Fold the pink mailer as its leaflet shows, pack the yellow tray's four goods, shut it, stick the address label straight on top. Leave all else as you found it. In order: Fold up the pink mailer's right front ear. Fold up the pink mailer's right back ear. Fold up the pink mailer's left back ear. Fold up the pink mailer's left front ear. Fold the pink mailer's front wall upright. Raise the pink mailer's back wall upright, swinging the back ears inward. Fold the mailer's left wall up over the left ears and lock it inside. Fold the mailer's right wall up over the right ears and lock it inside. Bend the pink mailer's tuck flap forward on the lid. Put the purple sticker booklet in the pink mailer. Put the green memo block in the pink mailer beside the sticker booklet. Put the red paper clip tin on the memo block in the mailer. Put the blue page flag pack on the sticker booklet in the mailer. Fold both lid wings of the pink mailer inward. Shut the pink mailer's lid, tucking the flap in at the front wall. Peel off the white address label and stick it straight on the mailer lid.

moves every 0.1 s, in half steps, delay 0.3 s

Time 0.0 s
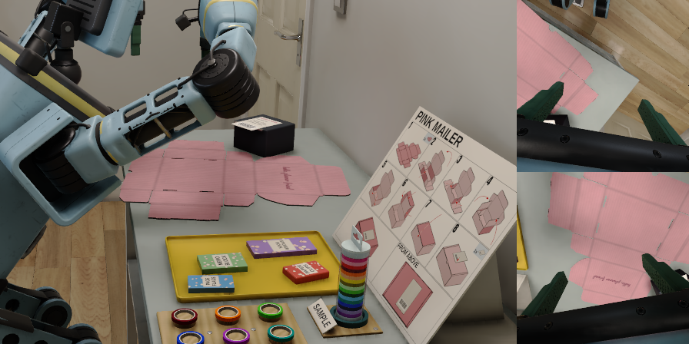C520 R478596645500600499448500585110e484577578 L417590714501600500449501586110e365573759

hold
B498500495
B494501482
B489503465
B483504451
B479504440
B478505435
B479505435
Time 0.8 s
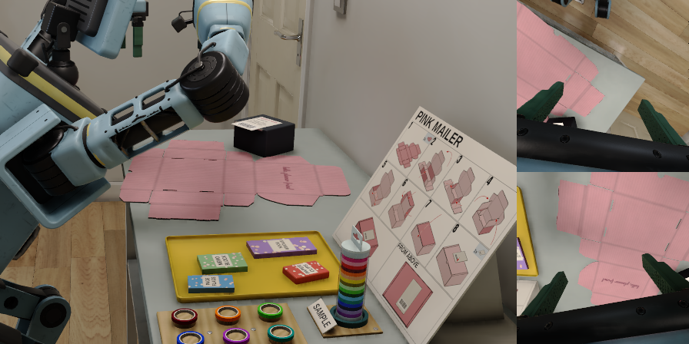C520 R475596633500600499456500590110e475577565 L421590707501600499457501590110e374573756

B480505440
B483504450
B488503465
B494501482
hold
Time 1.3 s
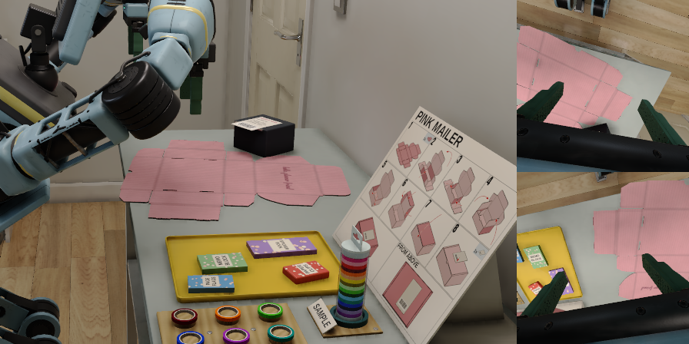C520 R463595602500600500478500597110e448577537 L426590687500600499479501598110e392573746

hold
hold
hold
hold
hold
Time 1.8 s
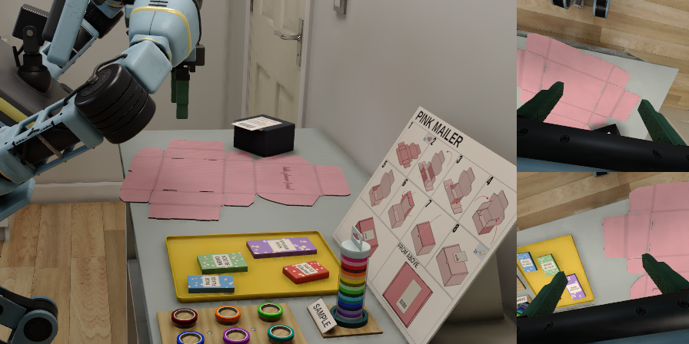C520 R461596599499600500481500598110e444577534 L427590685500600499482501598110e395573744

R500502503501502502500
R496504508504504502500
R494504512507506502500
R492506516509508505500
R490508520512510509500
R486508524513512510500e498502494
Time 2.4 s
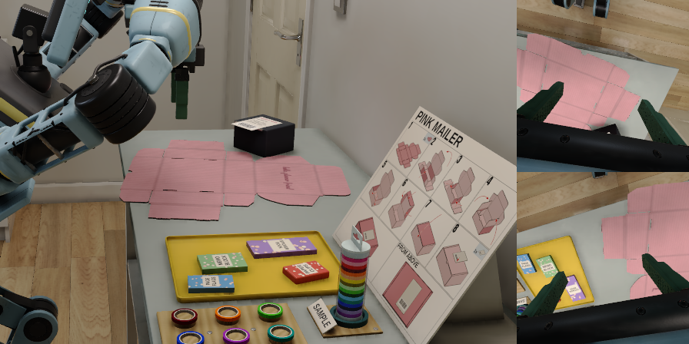C520 R460596600499600501483498598110e444578534 L427590685501600499482501598110e395573744

R482508529516516510500e497500492
R479508534518518514500e499504493
R476508537519520518500
R475504540522524521500
R472500542521528524500e500508490
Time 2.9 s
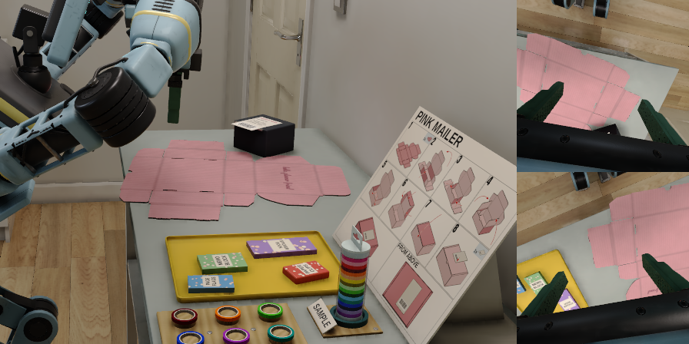C520 R457598606492599513494487599110e444579533 L427590685500600499482501598110e395573744

R467498546522530528500e499508488
R464494548522532534500e501512489
R464490548522536541500e501514489
R466482547522538544500e499512486
R467476549521538550500e502516486
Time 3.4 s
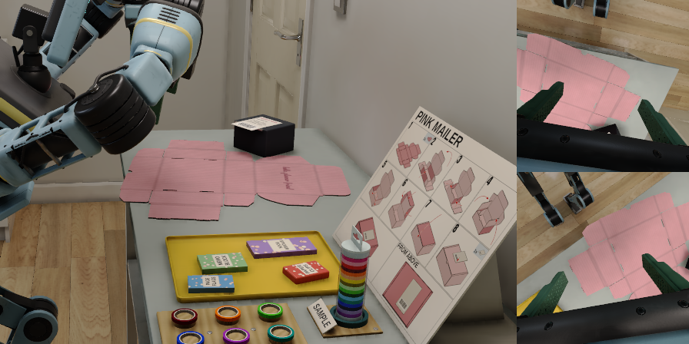C520 R450599617478591535521470593110e444581530 L427590685501600499482501598110e395573744

R467470549519540556500e503518488
R473466547517542563500e502518486
R479460544515544567500
R485454540514544573500
R494452538512542580500
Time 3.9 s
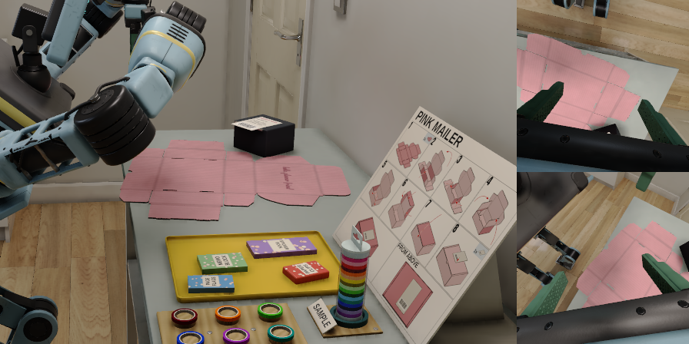C520 R439592632458565564570477568110e445586527 L427590685501600499482501598110e395573744

R506448533510542584500
R518450529508540588500
R530454522507540593500
R542460518506538599500
R553468512507536603500
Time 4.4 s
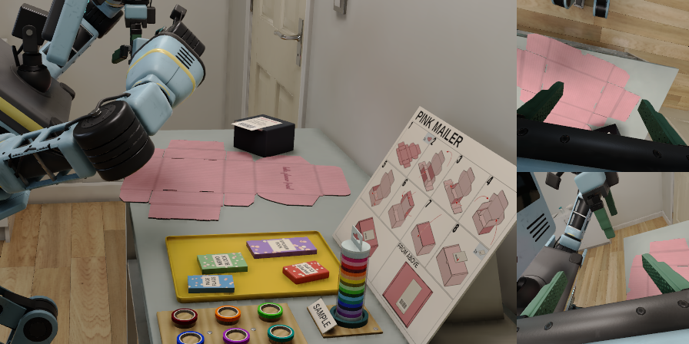C520 R438579642457524587588533534110e445591523 L427590685500600499482501598110e395573744

R563478506507536606500
R573492499505534608500
R578506492508534608500
R583522486509534609500
R585538479511534608500
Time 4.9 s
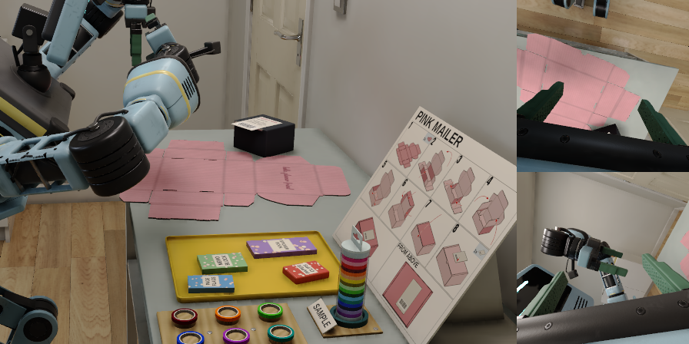C520 R451571646485489598529595515110e443595518 L427590685501600499482501598110e395573744

R583552473511536605500e495516487
R579566468513538604500e493508488
R572574462514540599500
R564584458513542594500
R553588454511544588500
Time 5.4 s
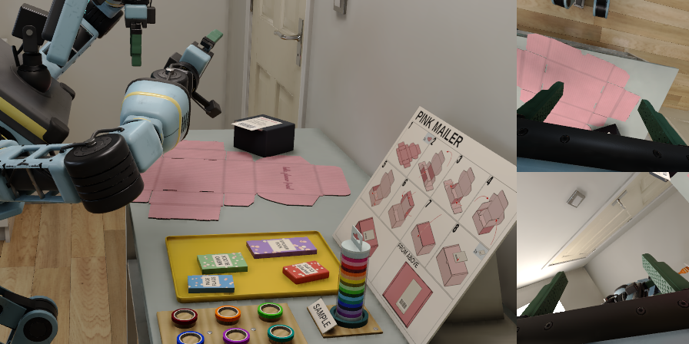C520 R474580641531489594440575529110e442600514 L427590685500600499482501598110e395573744

R543588451509546582500
R529584449504546576500
R517582451499544570500
R504574454495542562500
R493568455492538557500
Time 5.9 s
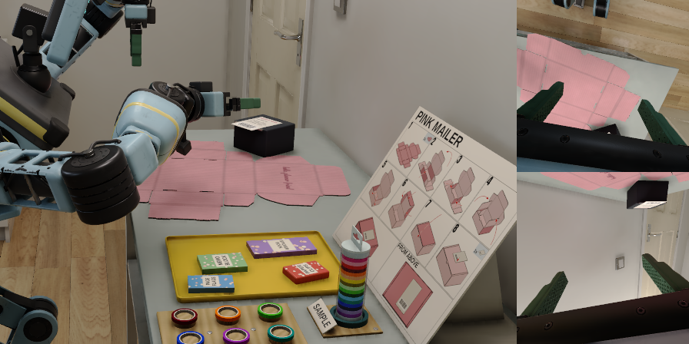C520 R489603629563522574423506564110e442603513 L427590685501600499482501598110e395573744

R481558456489534554500e510498515
R469550461484528551500e511500514
R462542464481522548500e513500520
R456532466480518543500e511496517
R451524470481514540500e509492518
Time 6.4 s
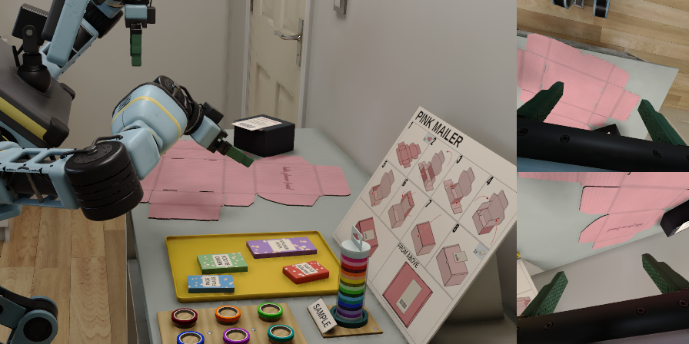C520 R488620617563559551454477585110e443602515 L427590685501600499482501598110e395573744

R449516471478512537500e512492521
R451510473479508534500e511496517
R450502475481504530500e509494518
R452500474481502528500e508498514
R456496476483500526500e508496517
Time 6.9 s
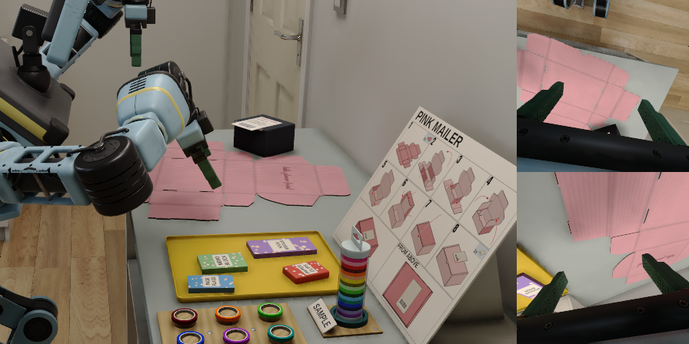C520 R474629608537589526479481596110e447601520 L427590685500600499482501598110e395573744

R460494478483498524500e507498512
R464492480485498520500
R467492480486498518500
R472490484490498516500
R476490486490498513500e505498509
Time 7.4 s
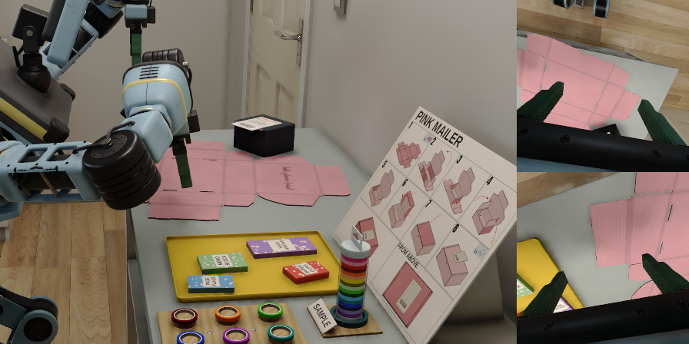C520 R463628602516598512483491598110e448601523 L427590685501600499482501598110e395573744

R481492489492498509500e505502506
R487494493493498508500e505504506
R491498495495498507500
R496498495
R499498498
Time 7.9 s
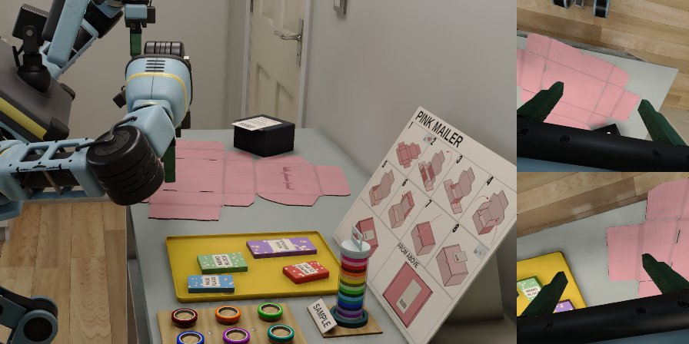C520 R455626597502600502481499598110e449600526 L427590685501600499482501598110e395573744

hold
hold
hold
hold
L514518502500502500500
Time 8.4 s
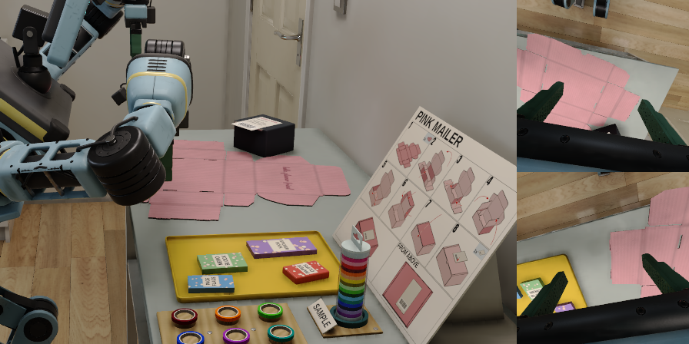C520 R455626597500600500481500598110e449600526 L427590685501600499482501598110e395573744

L534540504500504500500
L551562506500506500500
L560572509500508500500
L563578509500510500500e527536505
L563578509500508500500
L563578509502508499500
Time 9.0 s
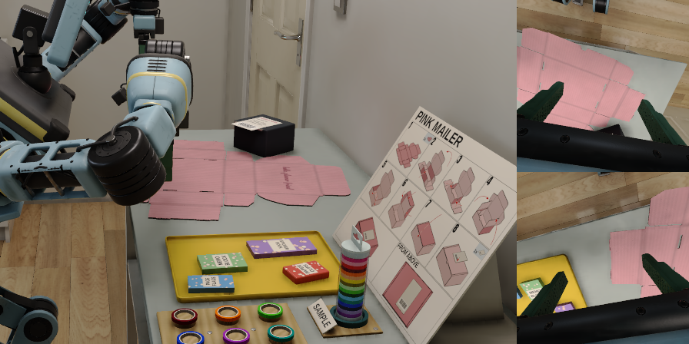C520 R455626597500600500481500598110e449600526 L433598685501600499484501599110e398578745

L565580508502508499500
L563580506500510500500
L559580507500508500500e523534494
L546586507500506500500
L531592504502504499500
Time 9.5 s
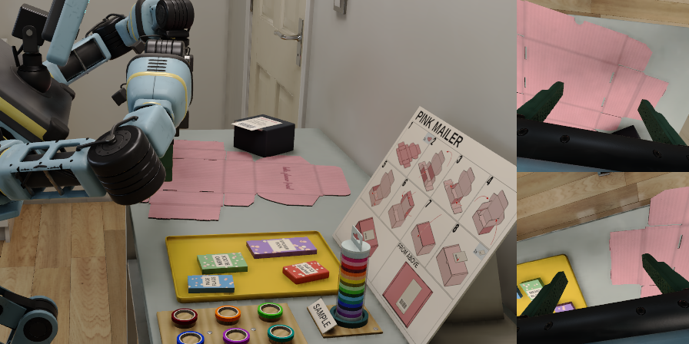C520 R455626597500600500481500598110e449600526 L451619687500600500492500600110e406589746

L514592502
L503582500
L498562501
L498542501
L500520500
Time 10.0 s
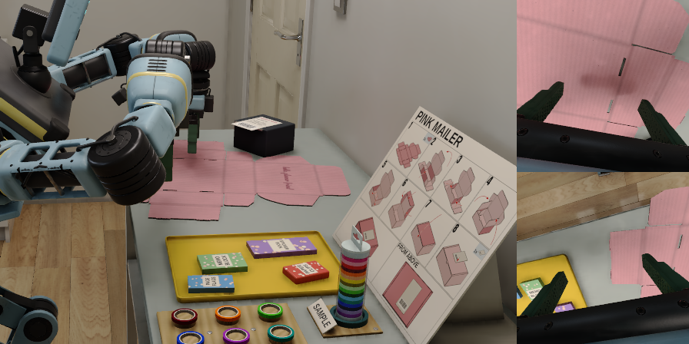C520 R455626597500600500481500598110e449600526 L462643689500600500497500600110e411600745

Le498498501
L500510500501500502500
hold
R500502500500500500460 L500510497
R501506502500500500460 L505510486501498502500
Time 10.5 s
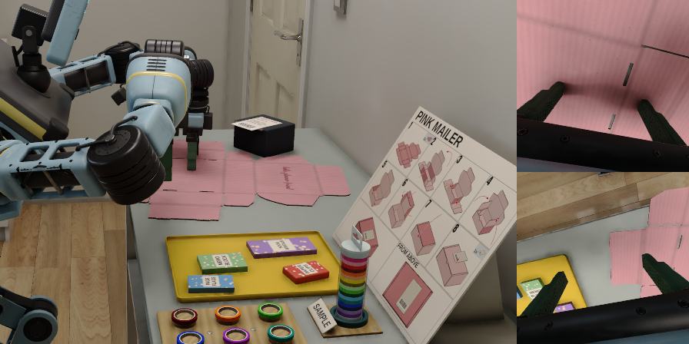C520 R454626597500600500481500598110e449600526 L462652689501600499497501600110e411604747

R502514503500500500460e495492494 L511510471501496502500
R502522503500500500460e494492492 L512510463501492502500
R502526503500500500460e498502494 L510510461501490502500
R501530504500500500460e503512500 L509510460503488500500
R501528504500500500460e502508499 L509510460503486500500
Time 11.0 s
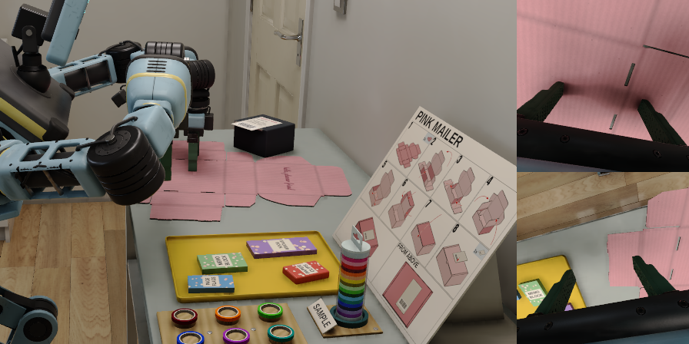C520 R454628597500600500481500598070e449599525 L463652685500600499495501600110e414604744

R502526503500500500466 L508510461501484502500
R502518503 L507510464501484502500
L501510476
L500510490
hold
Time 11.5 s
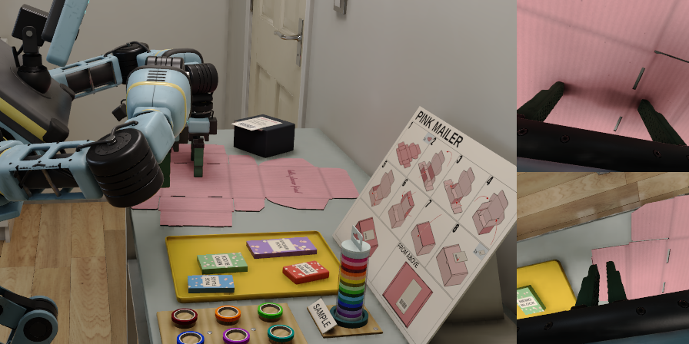C520 R455635598500600500481500598000e449601525 L465652675500600499483501599110e419603737

hold
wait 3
R504502499
hold
hold
hold
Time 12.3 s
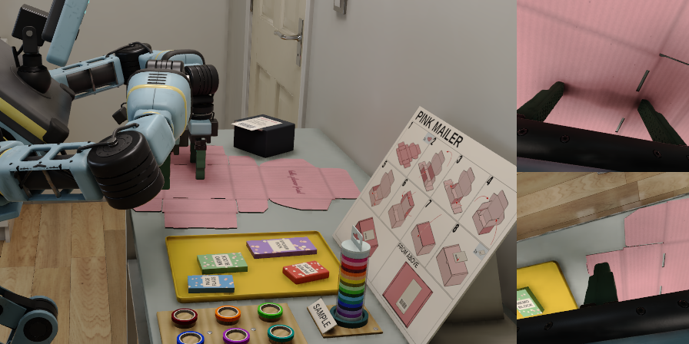C520 R455635598500600500481500598000e449601525 L466652674500600499481501598110e420603736

L500514497
L499518496501498502500
L499520493501496502500
L500520487501492502500
L502520483501490502500
L502520483501490502500
L502520483501488502500
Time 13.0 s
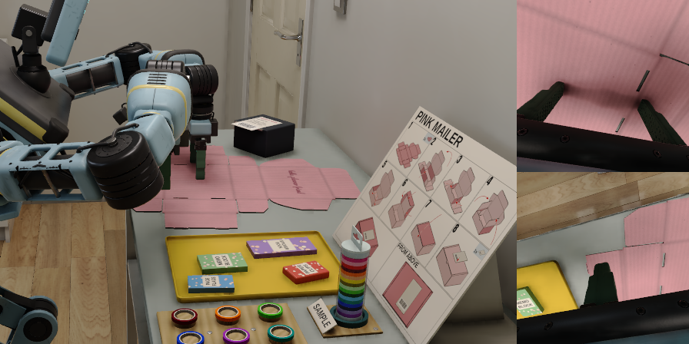C520 R455635598500600500481500598000e449601525 L466652673501600499480501598110e420603736

L502520483501488502500
L504520482501488502500
L502520483501488502500
L500520487
hold
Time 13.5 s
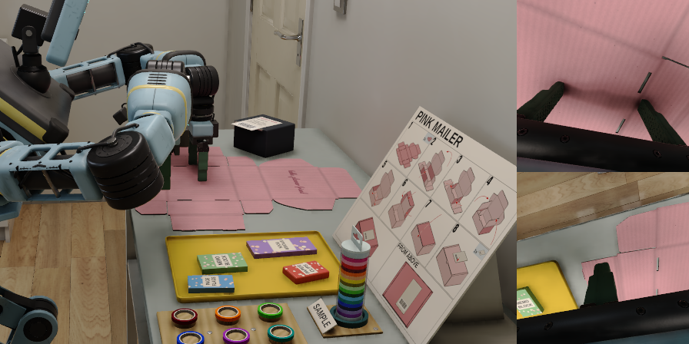C520 R455635598500600500481500598000e449601525 L466652670500600499472501596110e422603733

hold
hold
R498524501 L498500501501502502500e500494497
R494550505500502500500 L497486510501508502500e492486506
R489570506500504500500 L496490524500518500500
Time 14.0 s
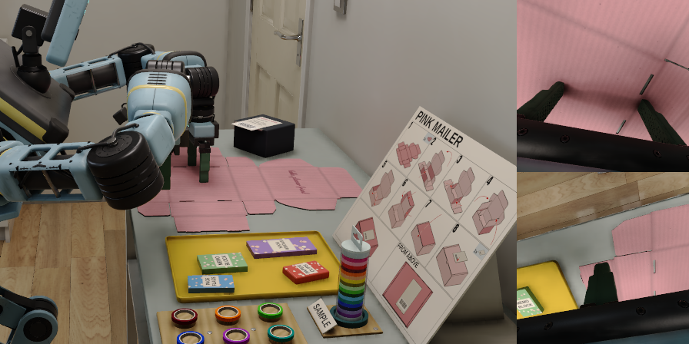C520 R455635598500600500481500598000e449601525 L466652668501600499469501595110e422602732

R488576507 L495506532500524500500
R492562503500502500500 L497520522501516502500
R497540500 L499524508
R500520500
hold
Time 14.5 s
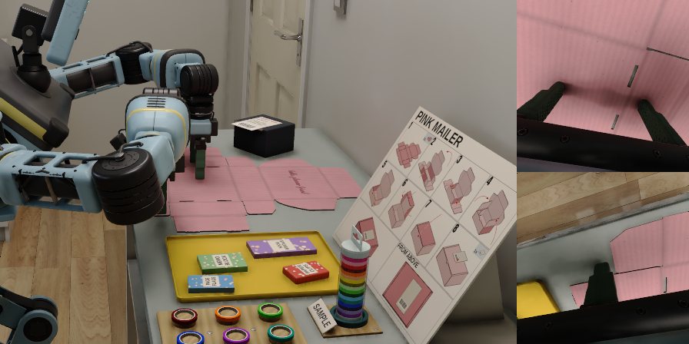C520 R453651600500600500483500598000e450608524 L466652673500600499483501598110e420602735

hold
R500508503
R499502506
R498502514
R498502517
R500502513
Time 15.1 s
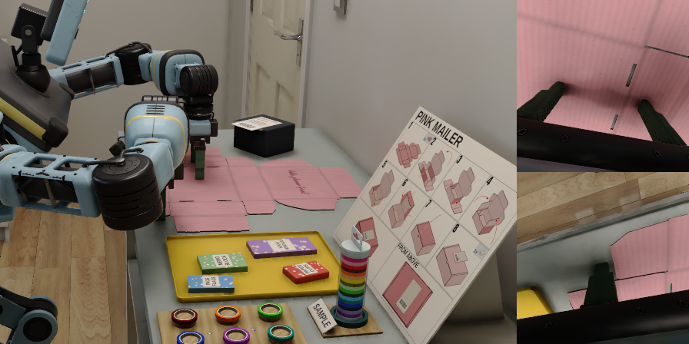C520 R453653600500600500483500599000e450610524 L466652673501600499483501599110e420603736

R501500507
R502494506
R501488507
R501482507
R502476509 L500520503501500502500
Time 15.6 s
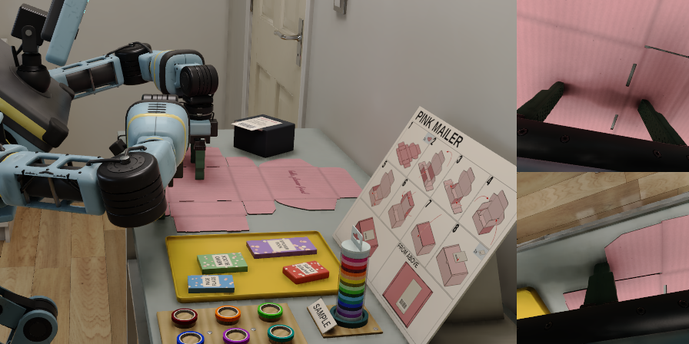C520 R452653602500600499483501599000e452609526 L466652673501600499483501599110e420603736

R500470513
R501468517
R499466524503500500500
R498466530
R497468538e509472534
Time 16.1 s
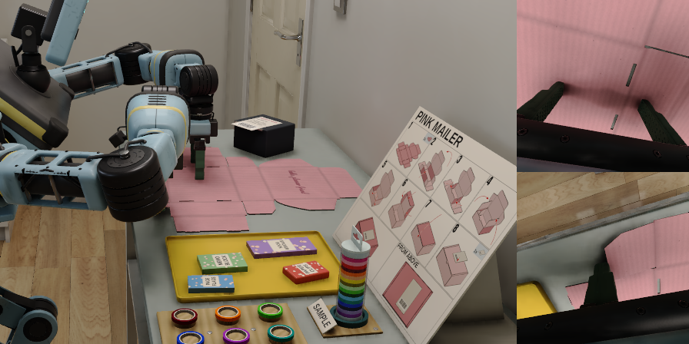C520 R452647603500600499483501599000e452606529 L466652673501600499483501599110e420603736

R496470546
R495478555
R494486561
R492492562
R491500563
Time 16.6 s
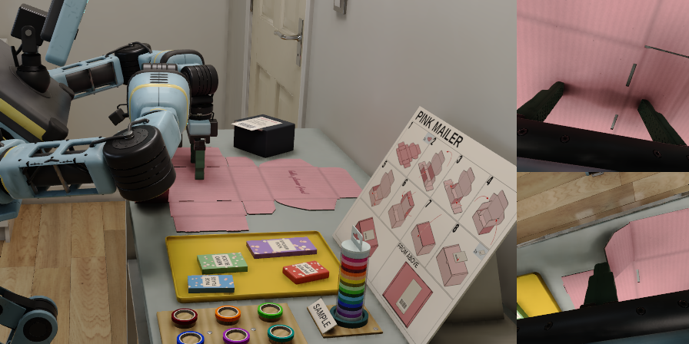C520 R451638609500600499483501599000e454601535 L466652673501600499483501599110e420603736

R491514560
R492524555
R495536545
R497544538e506512536
R497548528
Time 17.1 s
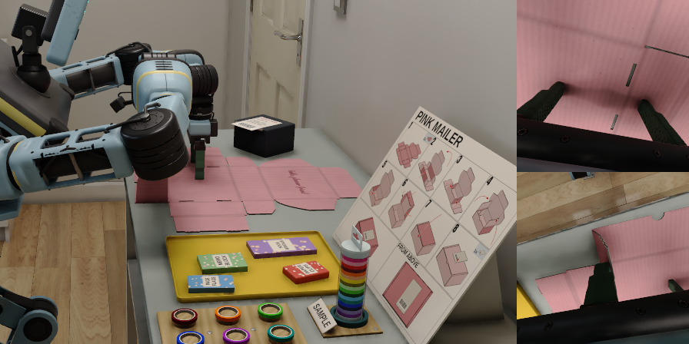C520 R448638627500600500483500599000e458599554 L466652673501600499483501599110e420603736

R499544518
R500532510
hold
R502484499
R503458495
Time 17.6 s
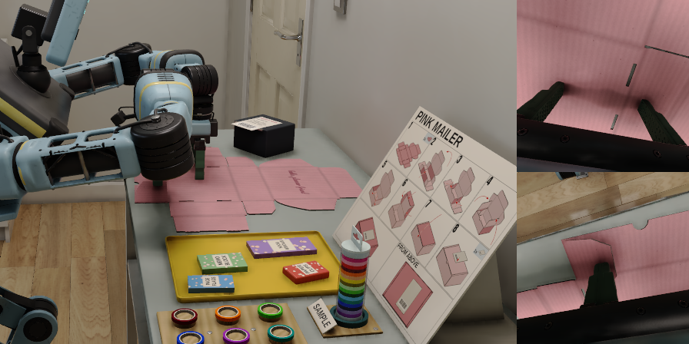C520 R446649635500600500483500599000e460603560 L466652673501600499483501599110e420603736

R505438481
R509434463
R512442445
R522458434
R551480445500500497500e487492441
